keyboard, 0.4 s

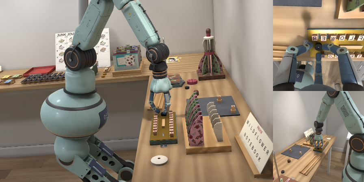R 52 556 1385, 0 100 0, -57 0 -82, 29, tips 0 -27 149, 16 12 146, -18 11 147. Base. Camera 604, -4 31 95, 99 11 0

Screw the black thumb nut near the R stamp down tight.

> a1 f8 w1 x3 thumb 0 7 -2
